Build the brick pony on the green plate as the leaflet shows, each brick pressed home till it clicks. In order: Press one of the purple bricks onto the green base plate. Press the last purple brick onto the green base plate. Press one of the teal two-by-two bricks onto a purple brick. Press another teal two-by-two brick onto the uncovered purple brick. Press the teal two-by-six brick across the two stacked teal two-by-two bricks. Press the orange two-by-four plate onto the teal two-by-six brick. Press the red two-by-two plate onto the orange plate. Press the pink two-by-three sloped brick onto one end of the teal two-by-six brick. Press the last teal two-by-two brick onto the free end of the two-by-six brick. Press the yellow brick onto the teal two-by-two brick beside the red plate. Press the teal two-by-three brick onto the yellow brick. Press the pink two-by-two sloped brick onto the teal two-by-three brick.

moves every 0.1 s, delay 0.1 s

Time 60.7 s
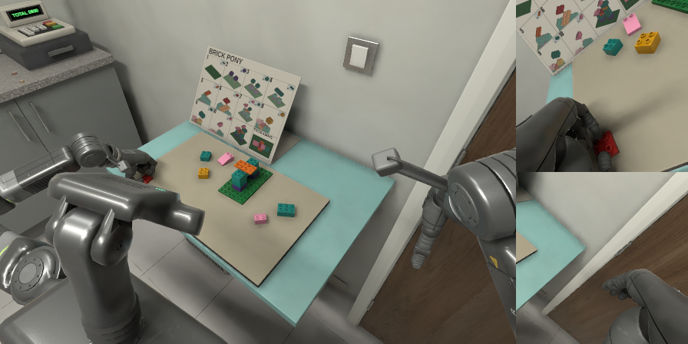C543 R561596318500600500553500585096t515488623i521606624m504606625r487607622l472604602e570599242 L404666418501600502447502415008t517470606i518437607m506456574r490460566l479461560e327632353

Lt500499499i500503499m500500499r500500499l500500499
L501499500t501496497i501506497m500500497r500500497l500500497
L502490500t501493496i502508496
L506478499m500500497r500500497l501500497
L520468499t500491497i501510496m500500497r500500497l501499497
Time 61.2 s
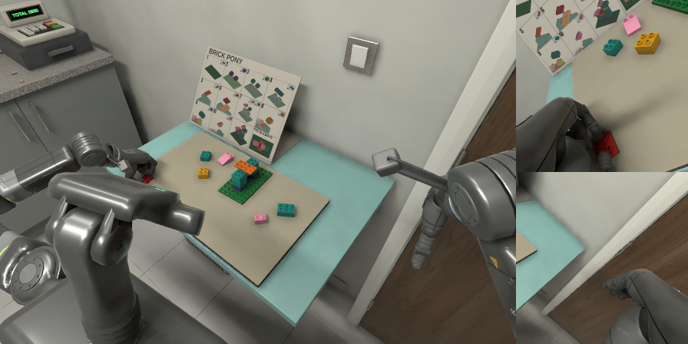C543 R561596318500600499553501585096t515488623i521606624m504606625r487607622l472604602e570599242 L405665418501600502447502415007t518469606i518437608m506456572r490460564l479461558e327632353

L536465500500501500500m500500497
L548468500t500491496m500500497r500500497l500500498
L554474500500502500500t500494497i501507497m500500497r500500497l500500498e530472541
L557480499t500497498i501505498m500500497l500500498e533470539
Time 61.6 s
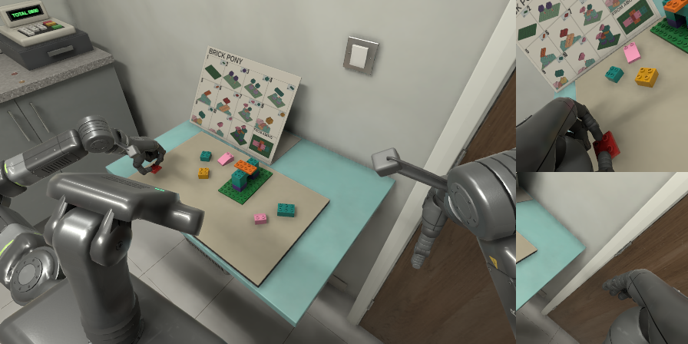C543 R561596318500600500553500585096t515488623i521606624m504606625r487607622l472604602e570599242 L417652418501600502446502416007t518469607i518438608m506456568r491460560l479460555e334625365

L556484499500502500500m500500497r499499498l500499498e538470537
L557487499e541471535
L558488500m500499498l500499499
L558489500501501499500r500499499l500499499
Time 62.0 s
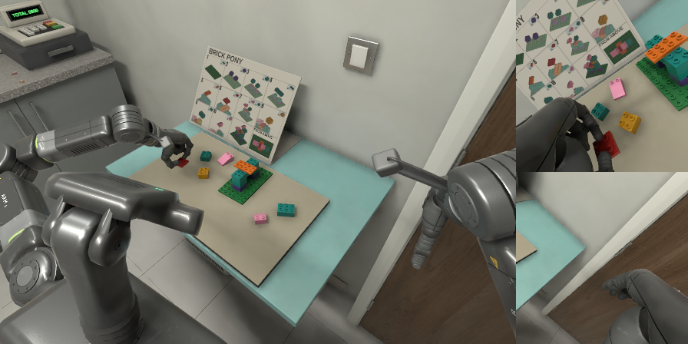C543 R561597318500600499553501585096t515488623i521606624m504606625r487607622l472604602e570599242 L440646416501600501444501417007t518469607i518438608m506456565r490459558l479460552e350613379

L557492499500502499500
L558493499500502500500r500498499
L558495499500502500500e552483519
L554498499e549485514
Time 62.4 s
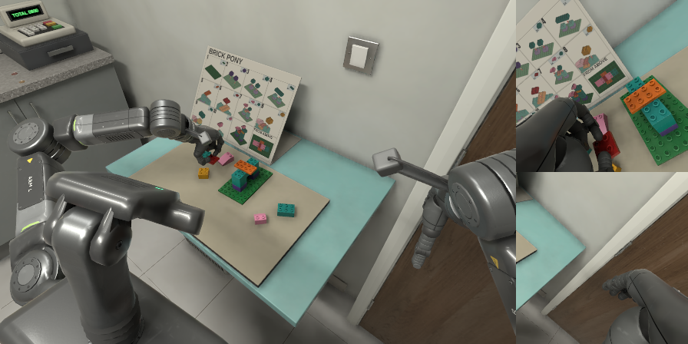C543 R561596318500600499553501585096t515488623i521606624m504606625r487607622l472604602e570599242 L464642415501600501443501418008t518469607i518438608m506455563r490458557l478459551e370605389

L548501499501501499500t500495498i501506497
L533505499501501499500t500496498i501505497
L516509499
L504507500
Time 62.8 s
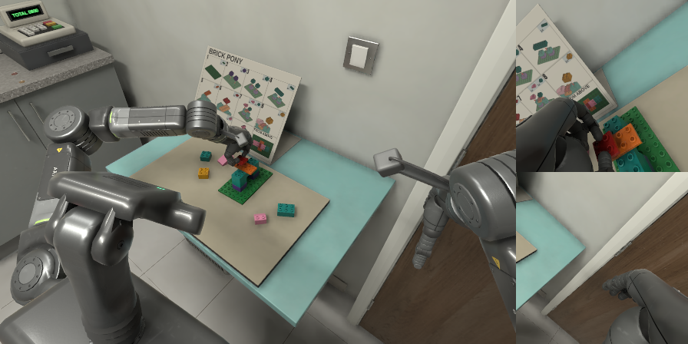C543 R561597318500600500553500585096t515488623i521606624m504606625r487607622l472604602e570599242 L483643414501600502441502419008t518469607i518438608m506455563r490457556l478459551e388601393

hold
hold
hold
L500502500498502499500
